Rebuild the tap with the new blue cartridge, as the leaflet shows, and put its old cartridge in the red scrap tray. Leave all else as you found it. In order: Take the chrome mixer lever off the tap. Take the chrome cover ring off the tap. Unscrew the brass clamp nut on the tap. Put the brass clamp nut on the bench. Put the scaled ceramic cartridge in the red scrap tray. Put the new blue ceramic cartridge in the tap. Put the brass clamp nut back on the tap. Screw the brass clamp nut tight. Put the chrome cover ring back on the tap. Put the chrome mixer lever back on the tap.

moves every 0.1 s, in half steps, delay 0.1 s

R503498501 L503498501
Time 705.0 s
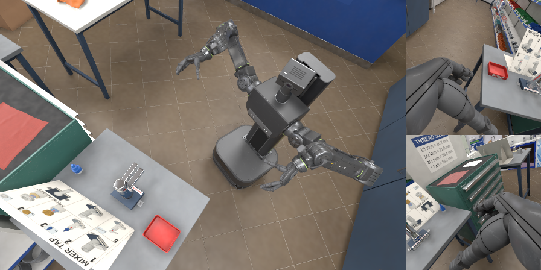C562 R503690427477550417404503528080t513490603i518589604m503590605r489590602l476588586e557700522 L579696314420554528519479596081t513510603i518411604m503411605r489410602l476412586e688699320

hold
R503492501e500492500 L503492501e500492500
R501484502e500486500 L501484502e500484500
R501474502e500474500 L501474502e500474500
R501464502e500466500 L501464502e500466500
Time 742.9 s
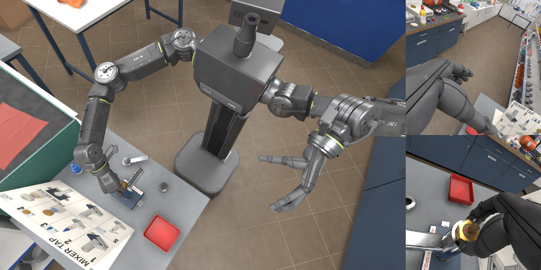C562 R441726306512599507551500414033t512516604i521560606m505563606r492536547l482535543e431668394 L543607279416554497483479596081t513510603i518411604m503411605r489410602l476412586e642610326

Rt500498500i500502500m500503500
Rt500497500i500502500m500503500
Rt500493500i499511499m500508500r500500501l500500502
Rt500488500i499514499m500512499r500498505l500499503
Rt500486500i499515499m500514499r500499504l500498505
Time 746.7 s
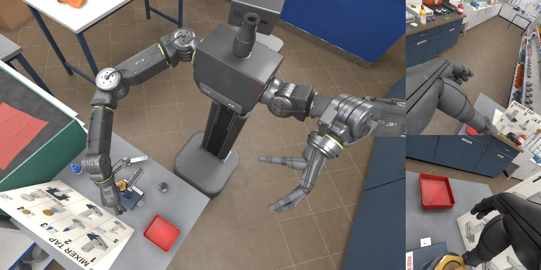C562 R446726294513599503523500403058t507509605i520580605m505580606r492534555l482533550e433665387 L543607279416554497483479596081t513510603i518411604m503411605r489410602l476412586e642610326

R498500546500510500500t511490500
R479500544500510500500t506487499
R463502533500510500500t501487498
R456500519500510500500t496488498
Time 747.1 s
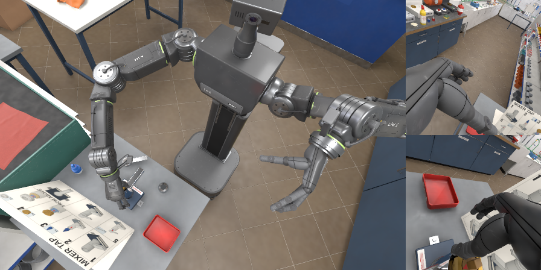C562 R446725299513599503518500402064t522503605i520580605m505580606r492534555l482533550e430663393 L544607280416553497483479596081t513510603i518411604m503411605r489410602l476412586e642610326

R454500502500510500500t493491499
R457498485500508500500t492496499
R469498473500508500500t490501500
R483498464500508500500t490505501
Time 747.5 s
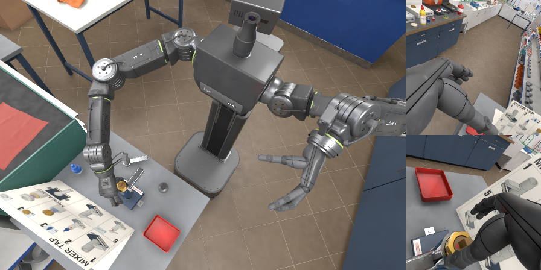C562 R439726299514599502513500401077t519490603i520580605m505580606r492534555l482533550e430664393 L543607280416554497483479596081t513510603i518411604m503411605r489410602l476412586e642610326

R500498462498508501500t492507501
R516498464498510501500t496509501
R527498474498510501500t501509501
R539498488500510500500t504507501e505488487
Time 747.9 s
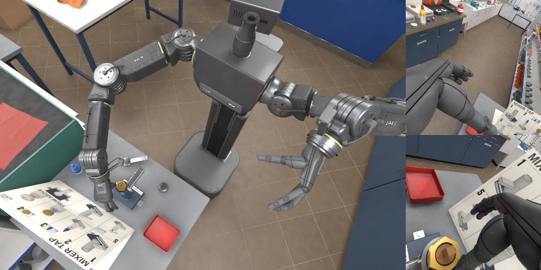C562 R439726293514599501508500400069t505498603i520580605m505580606r492534555l482533550e433664388 L543607279416554497483479596081t513510603i518411604m503411605r489410602l476412586e642610326

R540498505500510500500t507505501e496484502
R538498519500510500500t510502501 L503498505
R527500533500510500500t512497501
R513500545500510500500t511492501
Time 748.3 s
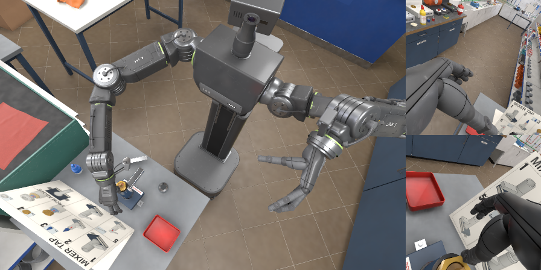C562 R444725293514599501504500400058t508509604i520580605m505580606r492534555l482533550e432662388 L543607279416554497483479596081t513510603i518411604m503411605r489410602l476412586e642610326

R497502548500510500500t507489500
R477500544500510500500t502487499
R465500533499510498500t497488499
R456500519499508498500t493490499
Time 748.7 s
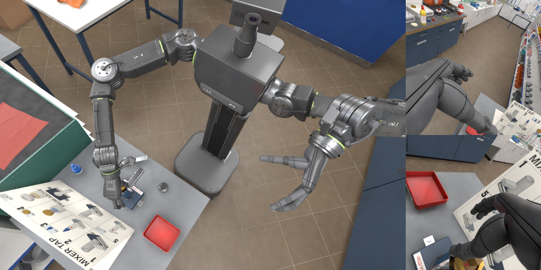C562 R443725299514599500498500400068t523499604i520580605m505580606r492534555l482533550e429661394 L544607280416553497483479596081t513510603i518411604m503411605r489410602l476412586e642610326

R454500502500508500500t492494499
R458500487500508500500t490499500
R470500475500508500500t489504501
R483500464500508500500t491507501
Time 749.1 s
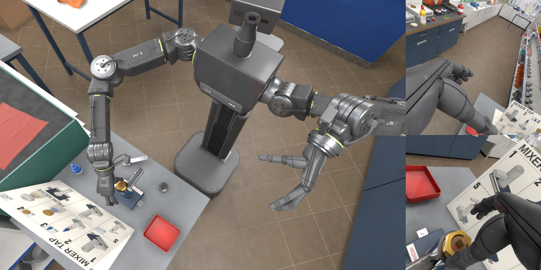C562 R437725299514599499493500400077t512491603i520580605m505580606r492534555l482533550e429661394 L543607280416554497483479596081t513510603i518411604m503411605r489410602l476412586e642610326

R500500464500510500500t496508501
R516498468498510501500t500507501
R527498478498510501500t502505501e511490472
R536498492498510501500t504503501e506490484
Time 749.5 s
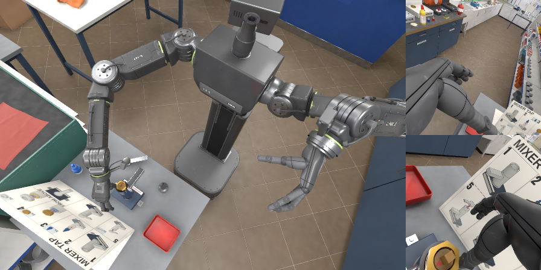C562 R437726293514599499489500401068t506499604i520580605m505580606r492534555l482533550e431662389 L543607279416554497483479596081t513510603i518411604m503411605r489410602l476412586e642610326

R538498506500510500500t507501500
R537498522500510500500t508497500
R525498534500510500500t507494500
R513500545500510500500t505490499
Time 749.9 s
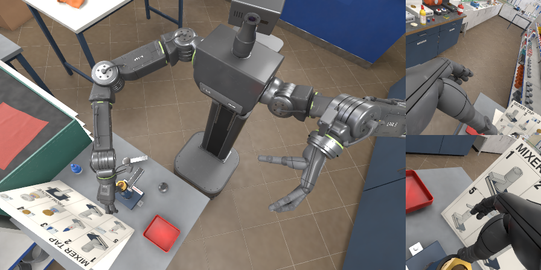C562 R443725294514599498484500401060t514507605i520580605m505580606r492534555l482533550e431660389 L544607279416553497483479596081t513510603i518411604m503411605r489410602l476412586e642610326

R496502551500510500500t502489499
R479502552500508500500t497490499
R477500553500506500500t495492499
R485496552t494497499
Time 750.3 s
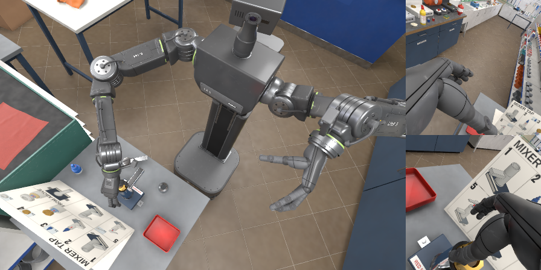C562 R442725300513599497479500402071t517496604i520580605m505580606r492534555l482533550e428660396 L544607280416553497483479596081t513510603i518411604m503411605r489410602l476412586e642610326

R497494544t496501500
R503494530t498504501
Rt500504501
hold
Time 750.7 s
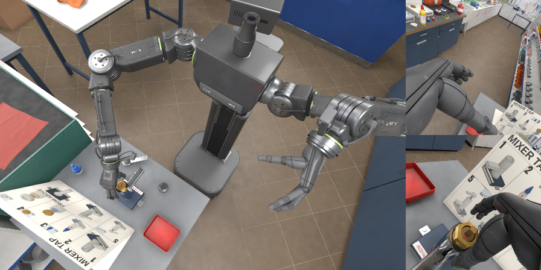C562 R441725306513599497478500402070t512497605i520580605m505580606r492534555l482533550e426659401 L543607280416554497483479596081t513510603i518411604m503411605r489410602l476412586e642610326

hold
Rt500501500
hold
R501498502500506500500t500505500i500495500m501495500
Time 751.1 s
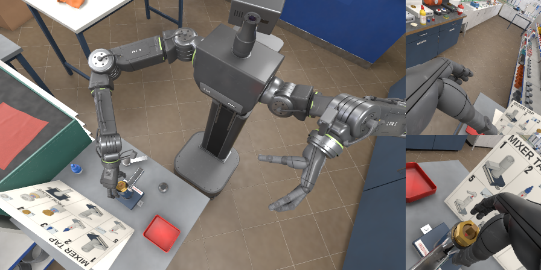C562 R441725306514599497478500402068t513499605i520580605m505580606r492534555l482533550e426659401 L543607279416554497483479596081t513510603i518411604m503411605r489410602l476412586e642610326

R501498502500516500500t500510500i500490500m501490500
R502500504500524500500t500503500i500499500m500499499
R500500504500528500500t500510500i500496500m500496499r500500499l500500499
R500500504498526501500t500502500i500497500m500496500r500500501l501500500
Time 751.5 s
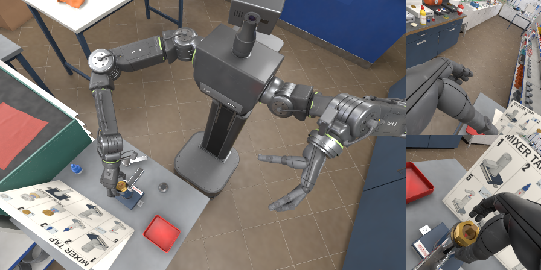C562 R441725306513599496471500404056t513505605i520574606m505575605r492534555l482533550e426660401 L543607279416554497483479596081t513510603i518411604m503411605r489410602l476412586e642610326

R499498503t500503500i500497500r500500501
Rt500503500i500499500l500500501
Rt501512499i500495500m500495499r500500498l500500499
Rt500502500i500499500m500498500r500500499l499500500
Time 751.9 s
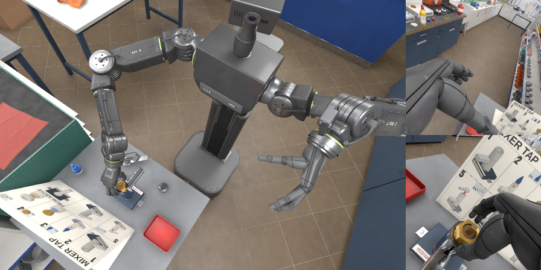C562 R441725306513599494462500408047t513511605i520571606m506570605r492534556l482533550e426661401 L543607279416554497483479596081t513510603i518411604m503411605r489410602l476412586e642610326

Rt500496500m500501500l500500501
Rt499493500r500500501l500500501
Rt499500500i500499500m500499500
Rt500505500i500496500m500495500
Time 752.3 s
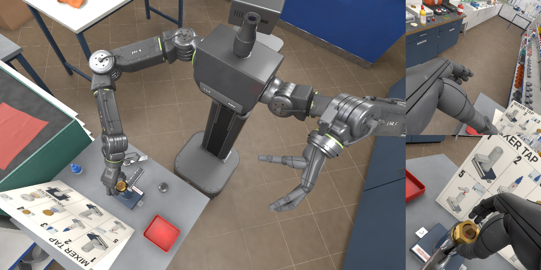C562 R441725306513599494462500408047t512510605i520570606m506569605r492534555l482533550e426661401 L543607279416554497483479596081t513510603i518411604m503411605r489410602l476412586e642610326

hold
Rt500505500i500495500m500495500
Rt500505500i500495500m500495500
Ri500494500m500495500
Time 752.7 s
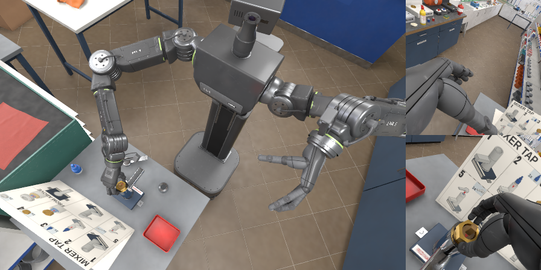C562 R441725306513599494462500408036t512515605i520564606m505563605r492534555l482533550e426661401 L543607279416554497483479596081t513510603i518411604m503411605r489410602l476412586e642610326

Rt500499500i500494500m500495500
Ri500494500m500497500
R501500502t500505499i500498499m500499499
Rt501515497i499496498m500497498r500500499l500500498
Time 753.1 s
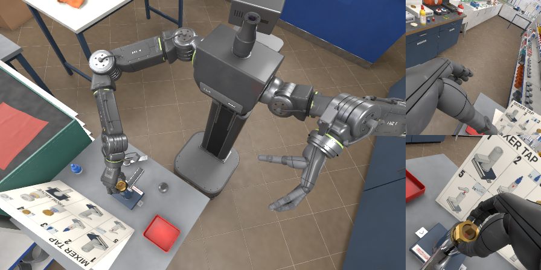C562 R441725306513599494462500408032t512514605i520559606m506559606r492534555l482533550e426661401 L543607279416554497483479596081t513510603i518411604m503411605r489410602l476412586e642610326

Rt502523495i499493498m499493498r500500497l501500498
Rt502524494i499490498m499490497
Rt502522494r500500497l501500498
Ri499489497
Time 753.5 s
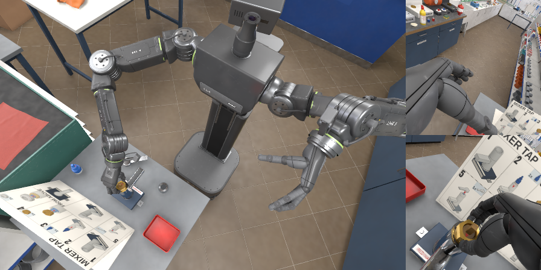C562 R441725306513599494462500408029t512518605i520559605m505559605r492533552l483533547e426661401 L543607280416554497483479596081t513510603i518411604m503411605r489410602l476412586e642610326

Rr500500498l500500498
Rr500500498l500500498
hold
Rr500500498l500500498
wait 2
R501490502r500501499l500501499e498488496
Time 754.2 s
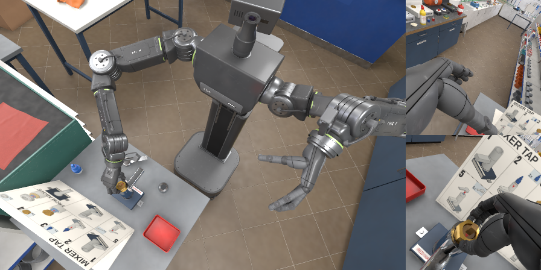C562 R441725306513599494462500408029t512518605i520559605m505559605r492533549l482533544e426661401 L543607280416554497483479596081t513510603i518411604m503411605r489410602l476412586e642610326

R501476502
R501458502
R501440502
R500428504r499501499l500501499
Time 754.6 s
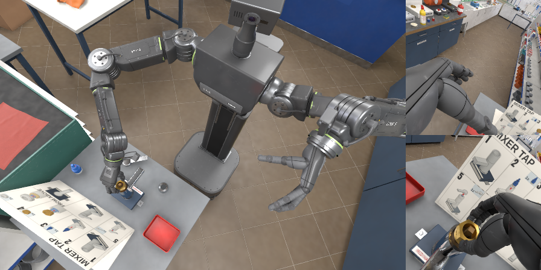C562 R441720306513599494462500408029t512518605i520559605m505559605r492534548l482534544e426658402 L543607279416554497483479596081t513510603i518411604m503411605r489410602l476412586e642610326

R500420504
R487422515
R471428527
R456470541
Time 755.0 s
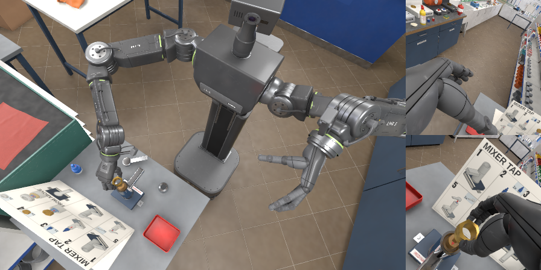C562 R439709308512599494462499408029t512518605i520559605m505559605r491535547l482535543e424653405 L543607279416554497483479596081t513510603i518411604m503411605r489410602l476412586e642610326

R444526554e490502549
R439576558
R437604559
R437616559
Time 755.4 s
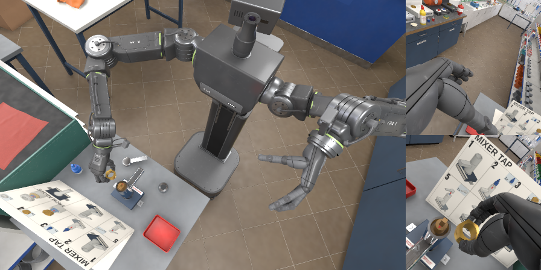C562 R429718317513599494462500408028t512518605i520559605m505559605r491535547l482535543e423654412 L543607280416554497483479596081t513510603i518411604m503411605r489410602l476412586e642610326

R439620558
R439620558
R440620560
R441620557500502500500e507534510
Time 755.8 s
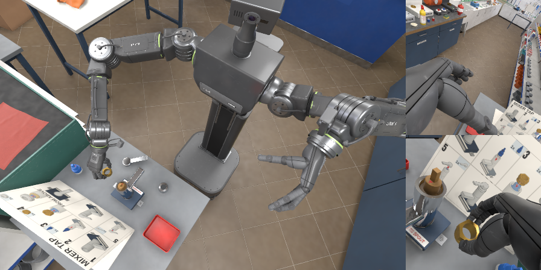C562 R421734324513599495462500408028t512518605i520559605m505559605r491535547l482535543e423661417 L543607280416554497483479596081t513510603i518411604m503411605r489410602l476412586e642610326

R445616556
R455608544
R468594531
R481574520
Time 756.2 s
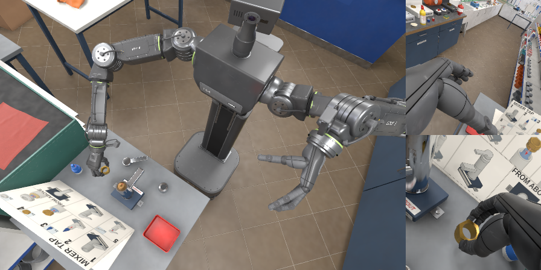C562 R413752331514599495461500408028t512518605i520559605m505559605r491535547l482535543e425667417 L543607280416554497483479596081t513510603i518411604m503411605r489410602l476412586e642610326

R492554511
R496534506
hold
hold
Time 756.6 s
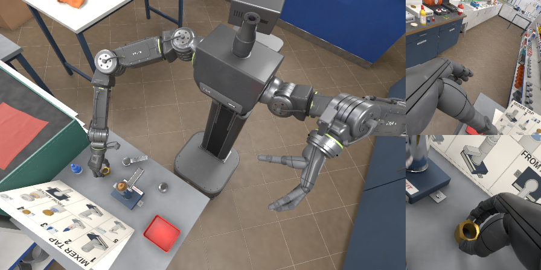C562 R412759332513599495461500408028t512518605i520559605m505559605r491535547l482535543e426670415 L543607280416554497483479596081t513510603i518411604m503411605r489410602l476412586e642610326

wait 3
Rt501514497i499493499m500493498r500501500
Rt500503500i500498500m500498500r500501500
Rt500499500i500501500m500501500r500499500
Rt500499500i500501500m500502500r500499500
Rt500499500i500502500m500502500
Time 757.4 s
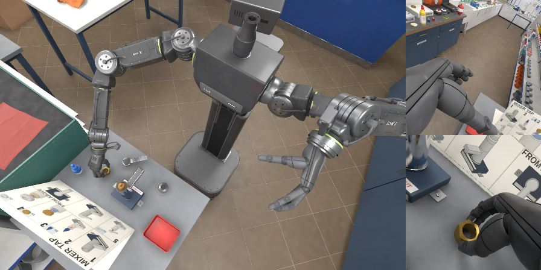C562 R412759332513599495461500408033t512515605i520561605m505561605r492535547l482535543e426670414 L543607279416554497483479596081t513510603i518411604m503411605r489410602l476412586e642610326

R503500501t500498500i500503500m500502500
Rt500496500i500505500m500504500r500500502l500500501
Rt500497500r500500503l501498502
Rt500499500i500502500r500499503l500498504
Rr500499505l500499503
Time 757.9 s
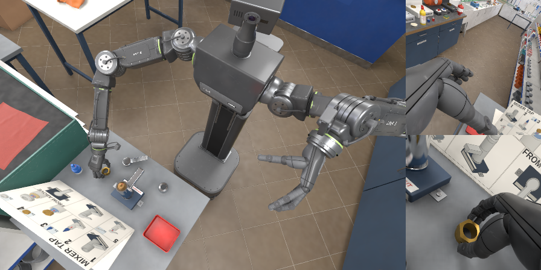C562 R412759332513599495461500408040t512512605i520566605m505565605r492534550l482533545e426671414 L543607280416554497483479596081t513510603i518411604m503411605r489410602l476412586e642610326

R501492502
R501476502497502499500r500500503l500500501
R503458501496506495500r500500502l500500501
R506444499489516490500l500500501
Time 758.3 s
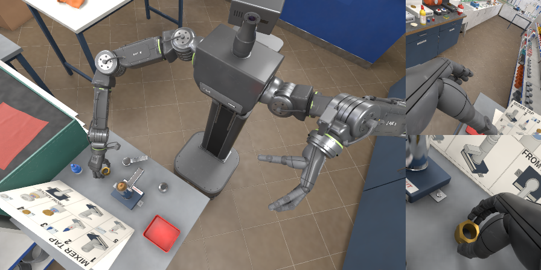C562 R412758332513599494461500408040t512513605i520566605m505565605r492534554l482533547e426669416 L543607279416554497483479596081t513510603i518411604m503411605r489410602l476412586e642610326

R514440498481526485500r500500501l501500501
R522440491474534479500l501500501
R530444488473536477500l500500501
R534448483472538478500l500500502
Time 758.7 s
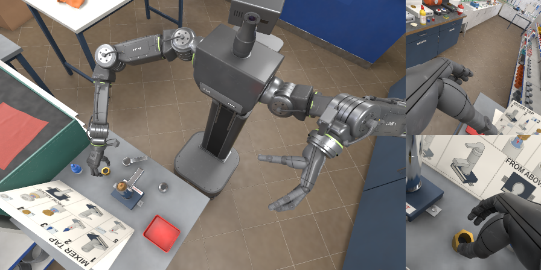C562 R414749331520597483449495414040t512513605i520566605m505565605r492534555l482533548e425670423 L543607280416554497483479596081t513510603i518411604m503411605r489410602l476412586e642610326

R540450481472538478500
R541450480472538478500
R543450479471538476500
R543450479471538476500
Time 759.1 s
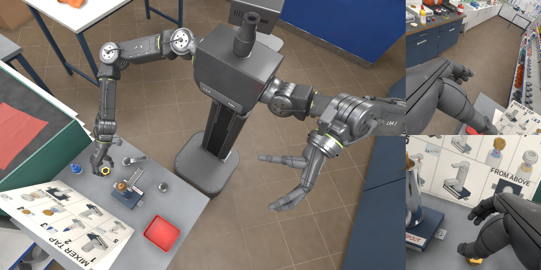C562 R421740327526589463430491429040t512513605i520566605m505565605r492533555l482533550e428675430 L543607280416554497483479596081t513510603i518411604m503411605r489410602l476412586e642610326

R543450479471538476500
R543452479472538478500
R545452478472538478500
R545452478472538478500e523542502
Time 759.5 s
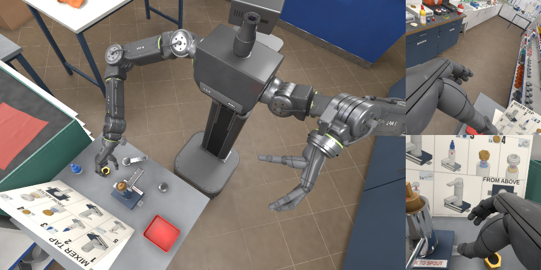C562 R428732323527579445416491446040t512513605i520566605m505565605r492533555l482533550e431682433 L543607280416554497483479596081t513510603i518411604m503411605r489410602l476412586e642610326

R545452478471540476500
R545452478471540476500
R543454479472538478500
R540456481474534479500
